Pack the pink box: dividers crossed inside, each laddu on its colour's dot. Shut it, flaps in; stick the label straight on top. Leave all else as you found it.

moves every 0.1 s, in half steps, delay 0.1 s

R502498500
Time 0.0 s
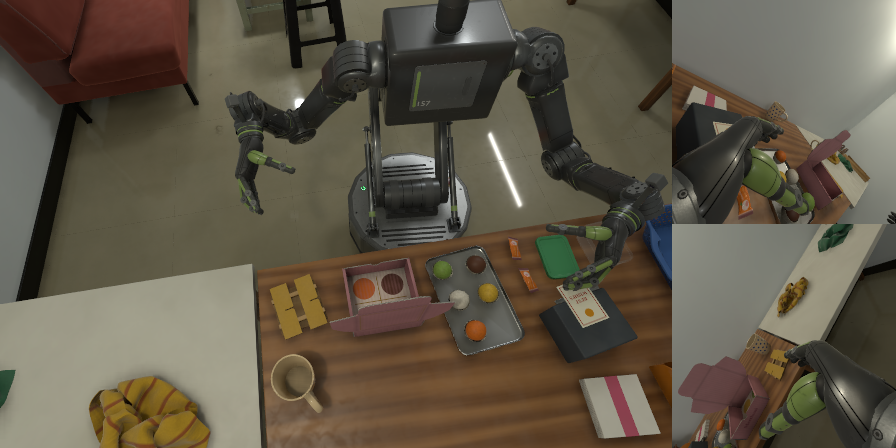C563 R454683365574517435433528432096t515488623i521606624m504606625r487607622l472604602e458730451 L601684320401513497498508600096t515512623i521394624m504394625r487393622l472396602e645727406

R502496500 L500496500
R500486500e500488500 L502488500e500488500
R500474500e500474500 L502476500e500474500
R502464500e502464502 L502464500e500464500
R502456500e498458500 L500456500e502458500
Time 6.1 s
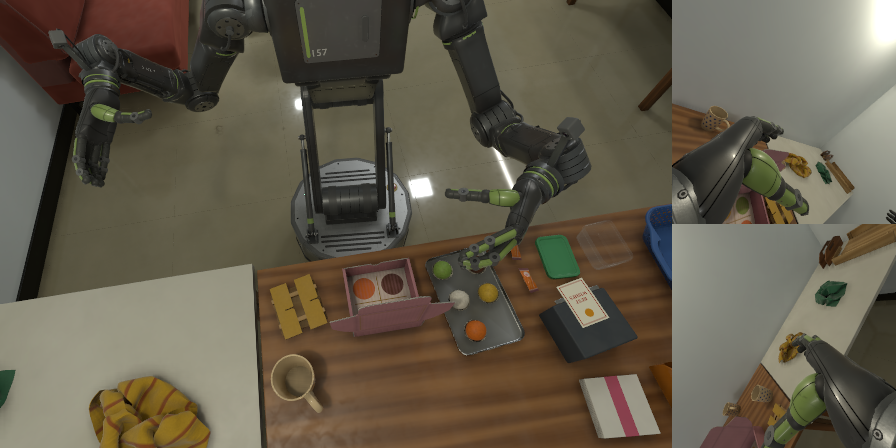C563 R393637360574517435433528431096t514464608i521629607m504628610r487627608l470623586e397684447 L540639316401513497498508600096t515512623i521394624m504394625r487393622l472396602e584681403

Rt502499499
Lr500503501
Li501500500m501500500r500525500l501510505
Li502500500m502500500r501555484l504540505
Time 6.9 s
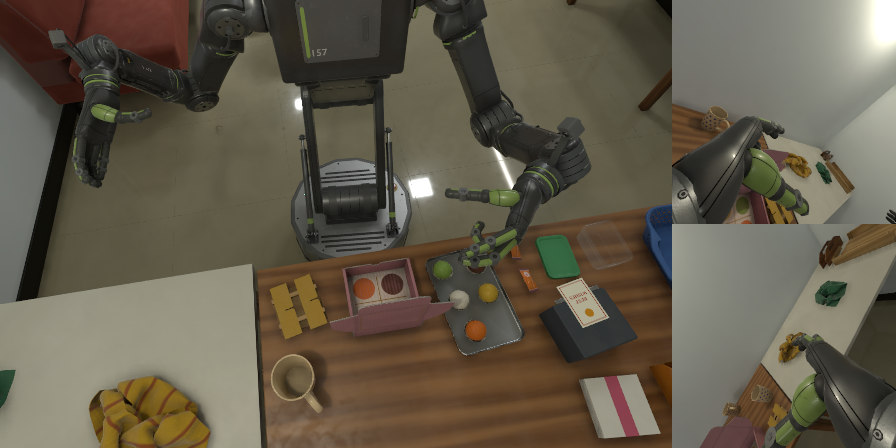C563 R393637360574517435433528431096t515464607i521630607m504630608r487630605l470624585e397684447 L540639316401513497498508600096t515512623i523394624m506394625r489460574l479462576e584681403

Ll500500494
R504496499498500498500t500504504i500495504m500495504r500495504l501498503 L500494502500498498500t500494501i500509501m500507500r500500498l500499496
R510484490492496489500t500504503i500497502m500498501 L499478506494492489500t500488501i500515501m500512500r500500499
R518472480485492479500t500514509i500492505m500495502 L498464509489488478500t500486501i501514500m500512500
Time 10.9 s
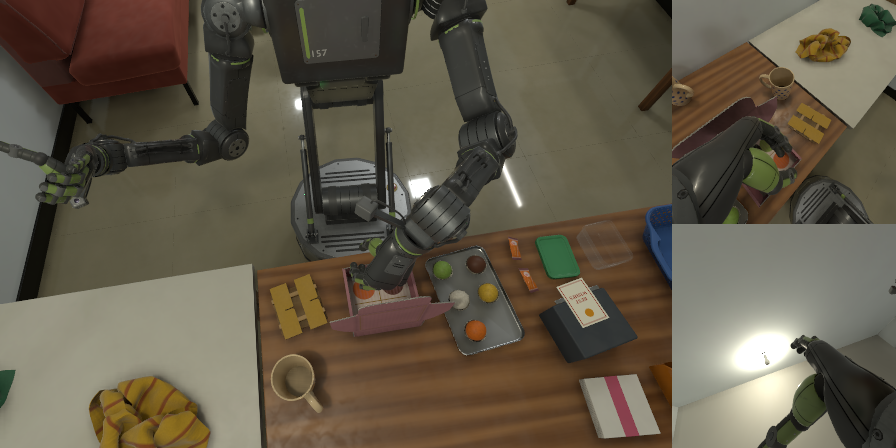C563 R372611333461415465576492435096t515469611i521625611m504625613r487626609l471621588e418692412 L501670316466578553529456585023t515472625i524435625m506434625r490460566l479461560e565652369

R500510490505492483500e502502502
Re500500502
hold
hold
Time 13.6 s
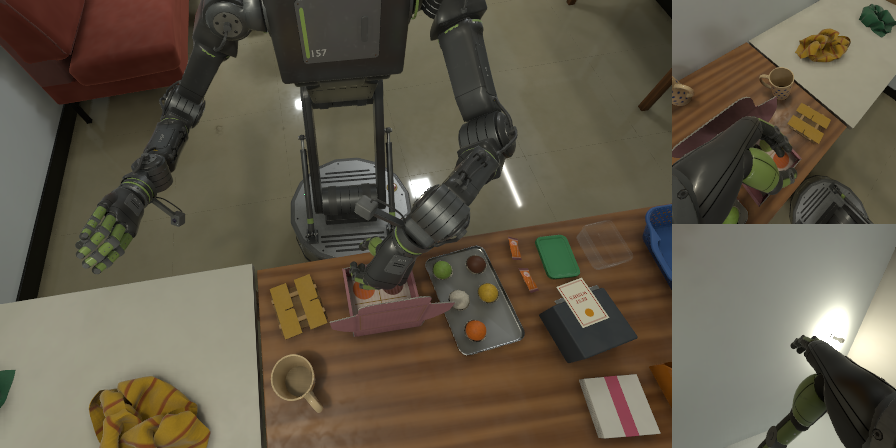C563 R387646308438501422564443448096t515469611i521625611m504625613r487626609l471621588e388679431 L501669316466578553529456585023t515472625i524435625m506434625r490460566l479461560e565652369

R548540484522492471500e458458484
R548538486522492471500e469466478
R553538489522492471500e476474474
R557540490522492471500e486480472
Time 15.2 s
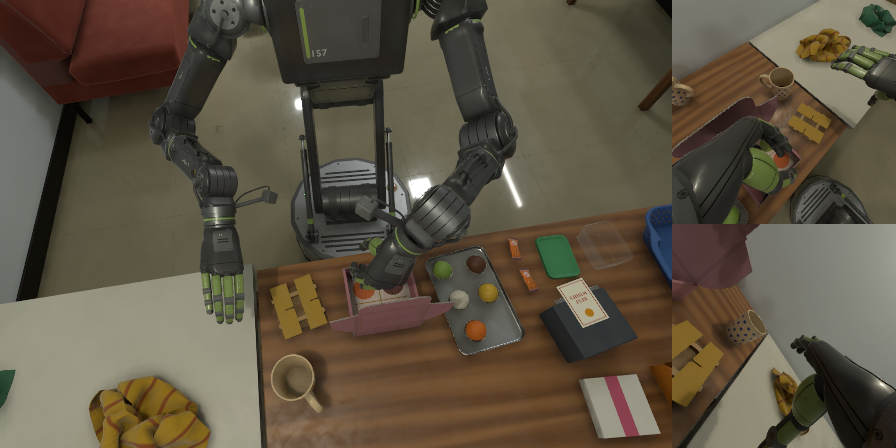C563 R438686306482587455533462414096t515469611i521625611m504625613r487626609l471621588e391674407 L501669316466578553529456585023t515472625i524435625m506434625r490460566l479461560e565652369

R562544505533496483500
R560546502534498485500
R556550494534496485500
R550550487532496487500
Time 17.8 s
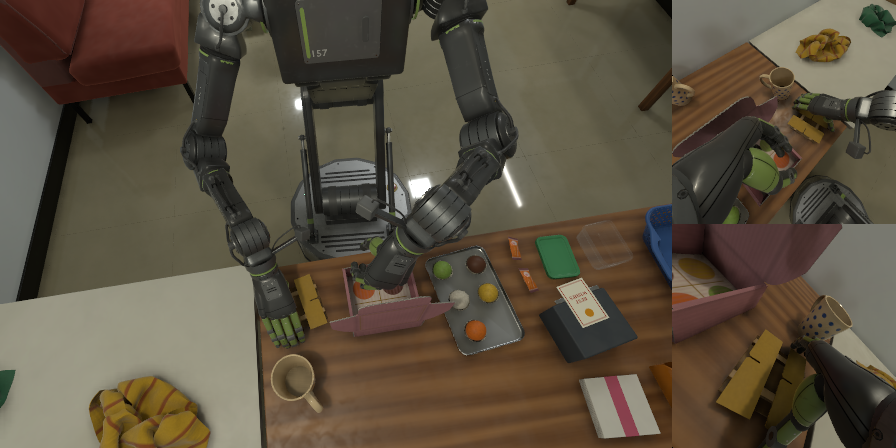C563 R460719305501600498535498406096t515469611i521625611m504625613r487626609l471621588e411679393 L501669316466578553529456585023t515472625i524435625m506434625r490460566l479461560e566652369

Rt500503503i500495505m500494505r500495504l501496505
Rt500510507i500489509m500488509r500489509l501490509
R500498502t500511507i500488509m500487509r500489508l501489510
Rt500510505i500488507m500487507r500488508l500490508
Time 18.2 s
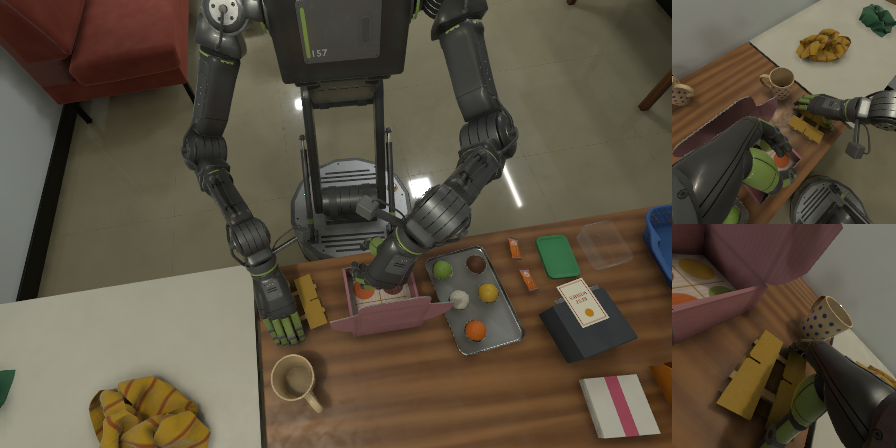C563 R461718305501600498535497406096t515473615i521618618m504618619r487617616l472611598e411679393 L501669316466578552529456585023t515472625i524435625m506434625r490460566l479461560e566652369

Rt500501501i500496501m500499499r500497501l500498501
Rt500501500i500496501r500498501
Rt500502500r500498501
Rt500508503i500493503m500496502r501500500l500499501
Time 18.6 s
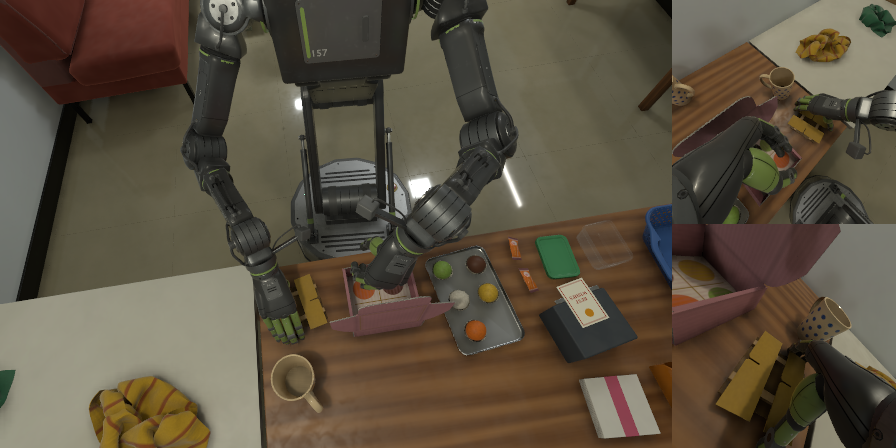C563 R461718305501600498535497406096t515474616i521616619m504617619r487614618l473606601e411679393 L502669316466578553529456585023t515472625i524435625m506434625r490460566l479461560e566652369

Rt500508503r500499500
hold
hold
R500502502
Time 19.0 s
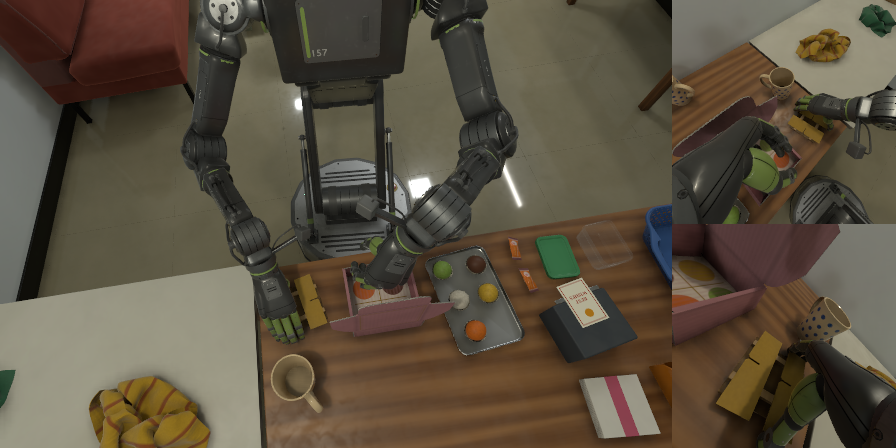C563 R461718305501600498535498406096t516478617i521616619m504616620r487615617l472605602e411679392 L502669316466578552529456585023t515472625i524435625m506434625r490460566l479461560e566652369

R500500502t498503501r500498501
R501496504
R499490504
R499476504r500497501
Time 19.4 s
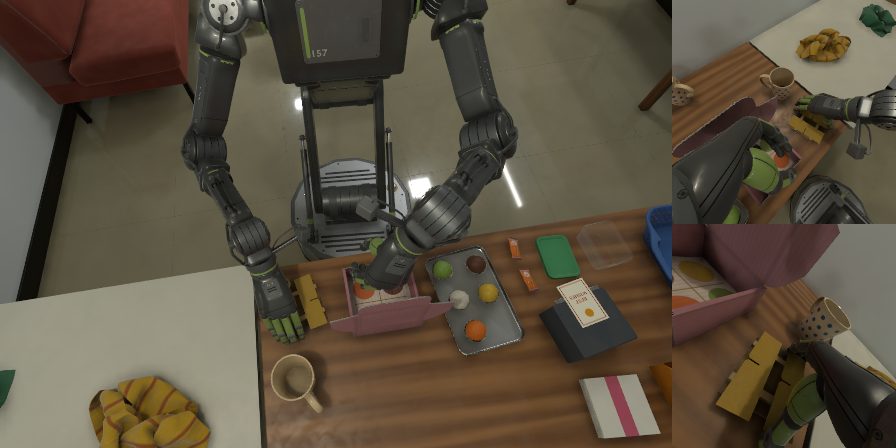C563 R461717305501600498535498406096t515479618i521616619m504614621r487615617l472605602e411679392 L501669316466578553529456585023t515472625i524435625m506434625r490460566l479461560e566652369

R500460502
R500452502
R500454502t499502500m500498500
R500472502
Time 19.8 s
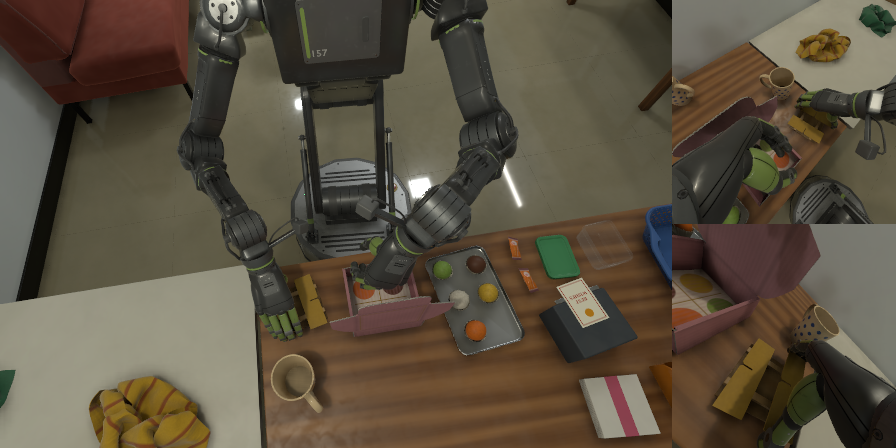C563 R460708305501600498535498406096t515479618i521616619m504613621r487614617l472605602e409677390 L501669316466578553529456585023t515472625i524435625m506434625r490460566l479461560e566652369

hold
hold
Rt497500500m500498501r501497501
R501494504498498502500t497502501i499490504
R504480511493488508500t497507503i499488505m500496502r501496501
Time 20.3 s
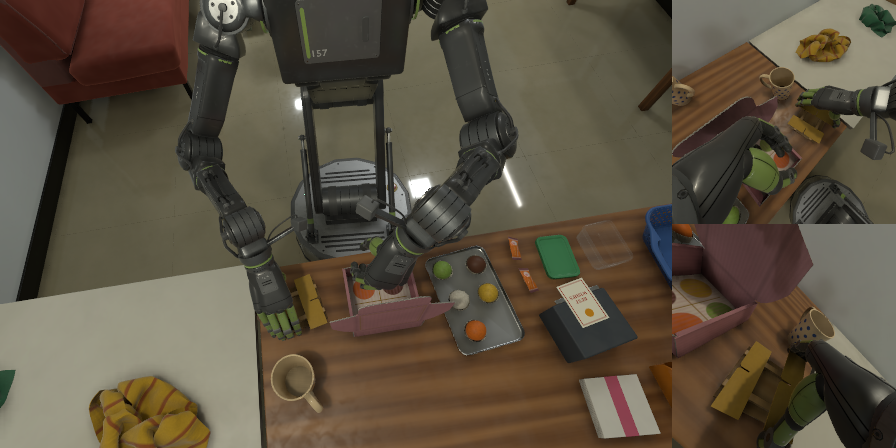C563 R460707305501600498535498406096t516479617i521616619m504613621r487615617l472605602e409677390 L501669316466578553529456585023t515472625i524435625m506434625r490460566l479461560e566652369

R508464517490478512500t499509503
R511458522487472515500r500497501
R512460526487470517500
R514466530487470517500e475484499
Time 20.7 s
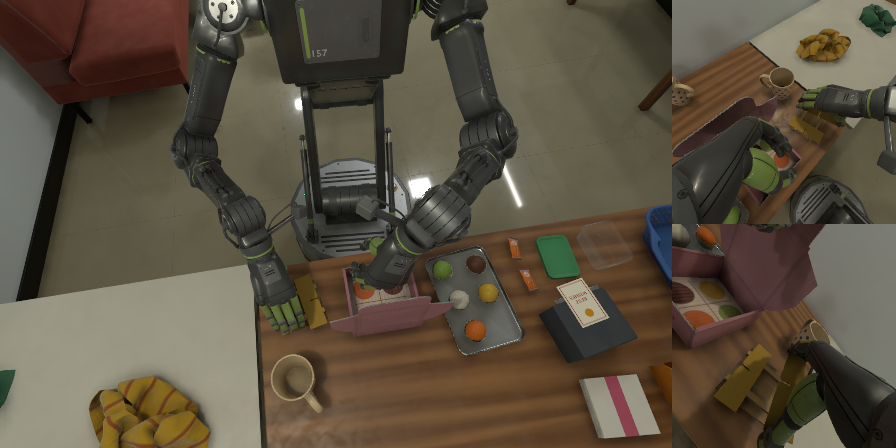C563 R461701308494599491548495412096t515479618i521616619m504612622r488614617l472605602e406675390 L501669316466578553529456585023t515472625i524435625m506434625r490460566l479461560e566652369

R514470530485472517500
R517474533485472517500
R518478535486472519500t497507502m501495501r500496502
R518482535486472519500
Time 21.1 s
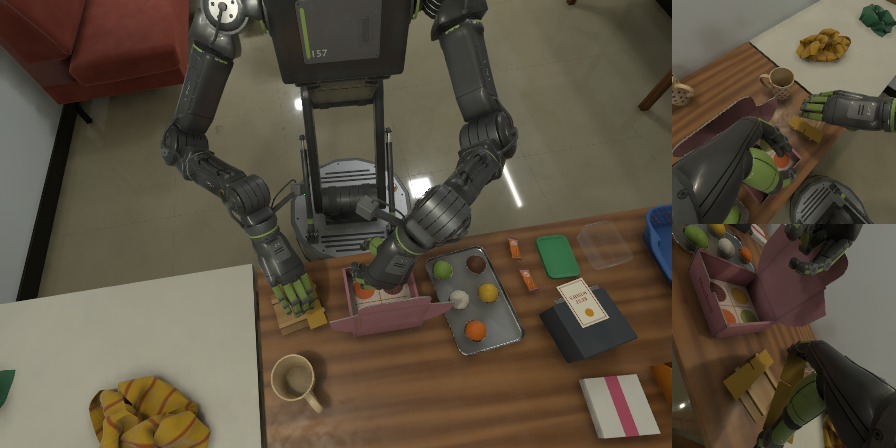C563 R464695314485596478566493426096t516480618i521616619m504612622r488614617l472605602e401672391 L501669316466578553529456585023t515472625i524435625m506434625r490460566l479461560e566652369

R520488535486472519500
R522492536486472519500t497506502r500495502
R524492536484474520500
R526494535484474520500
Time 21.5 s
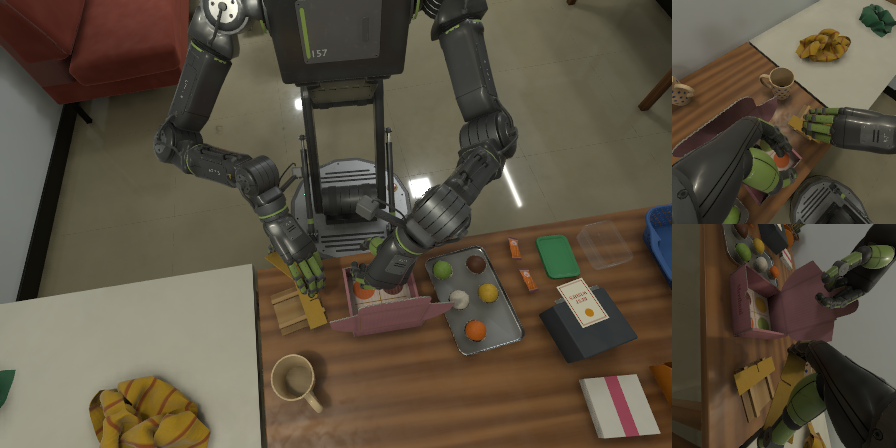C563 R467692321477590463581496442096t515479618i521616619m504612622r487614618l472605602e398671392 L501669316466578553529456585023t515472625i524435625m506434625r490460566l479461560e566652369

R526498535486474519500
R525500532486474519500
R527500529484474522500
R530498526484474522500
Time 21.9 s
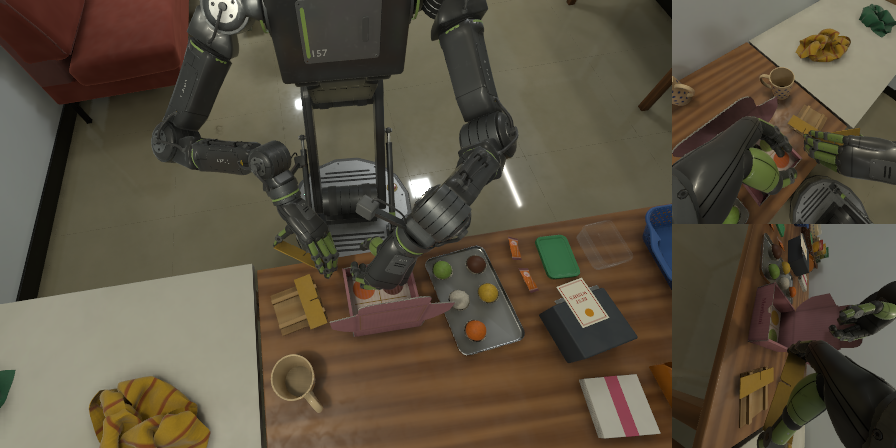C563 R473692328474579445592504461096t515479618i521616619m504612622r487614618l472605602e397671392 L501669316466578553529456585023t515472625i524435625m506434625r490460566l479461560e566652369

R531496522485476524500
R532494516485476524500
R533492510486476523500
R535486501486476523500
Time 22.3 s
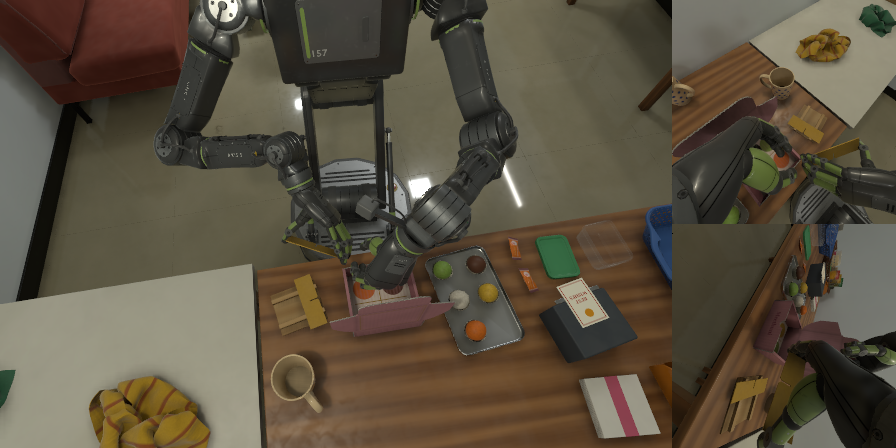C563 R480691331472567431596517478096t515479618i521616619m504612622r487614618l472605602e401671389 L501669316466578553529456585023t515472625i524435625m506434625r490460566l479461560e566652369

R535480493485478526500
R537472480485478526500
R536464468487480525500t498506502i500489504m500495501r501494502
R531460465490484520500
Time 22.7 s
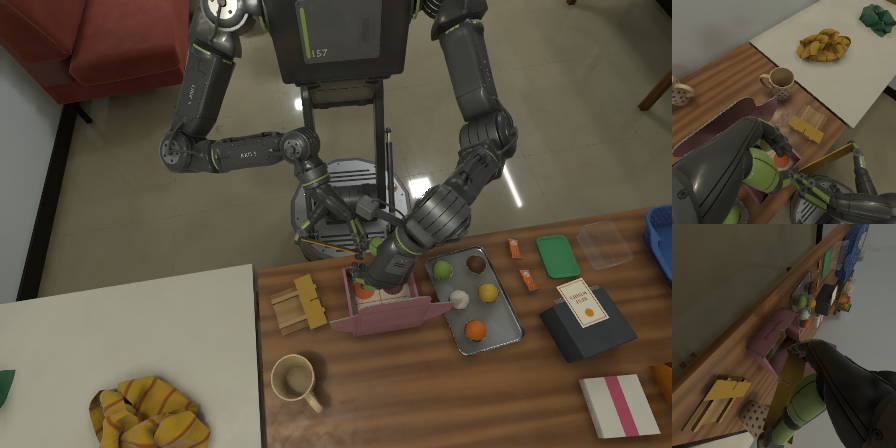C563 R486686329473555421595531490096t515479618i521616619m504612622r487614618l472605602e406668383 L501669316466578553529456585023t515472625i524435625m506434625r490460566l479461560e565652369

R522464471493488516500
R511478483496494509500
R503492495498498502500
hold
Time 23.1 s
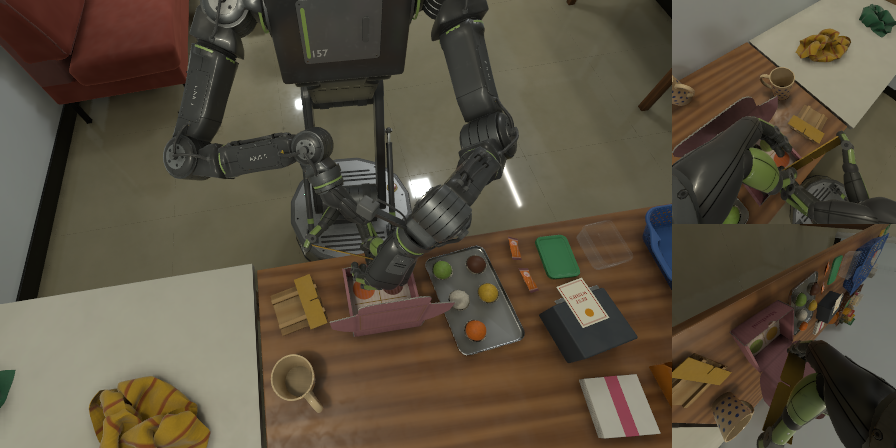C563 R491680322475547415591542496096t515478618i521615619m504611622r488614618l472605602e412663375 L502669316466578553529456585023t515472625i524435625m506434625r490460566l479461560e566652369

hold
hold
hold
L492508512494498499500
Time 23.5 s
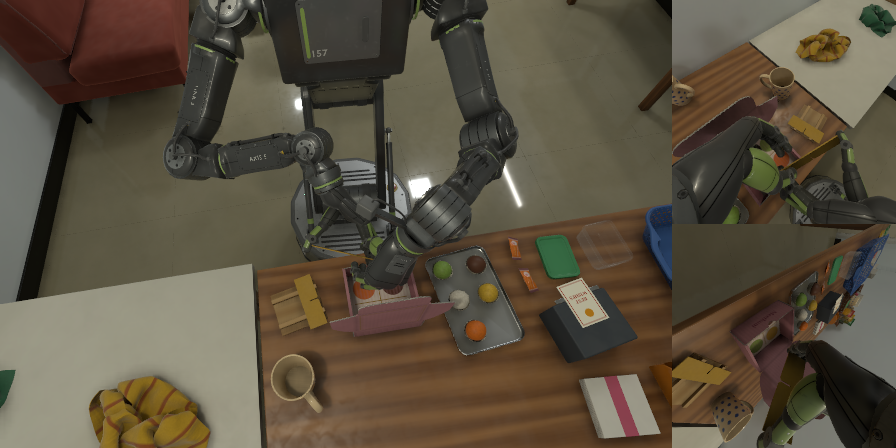C563 R491680322475547415591542496096t515478618i521615619m504611622r488614618l472605602e412663375 L502669316466578553529456585023t515472625i524435625m506434625r490460566l479461560e566652369

L484518520489498498500
L484522522490498500500
Ri500491504r500495502 L486522519494498499500
L489522517
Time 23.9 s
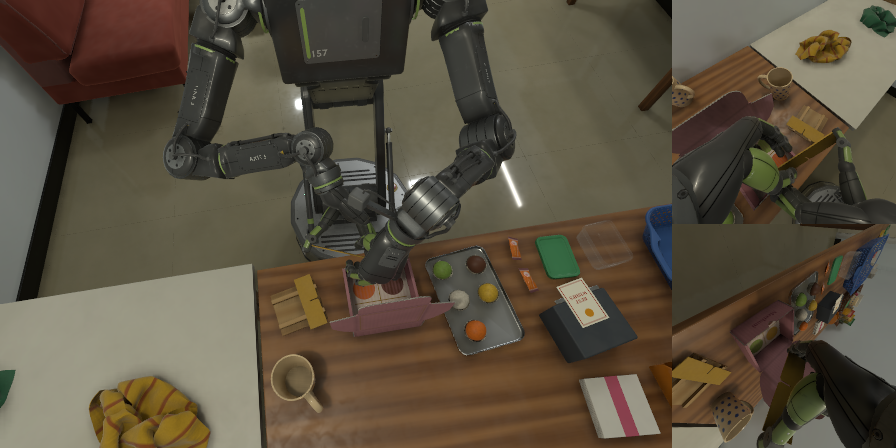C563 R491680322475547415591542496096t515478618i521615619m504611622r488614618l472605602e412663375 L499673319466581547528461588023t515472625i524435625m506434625r490460566l479461560e567656371

L491520514
L494512509
hold
hold
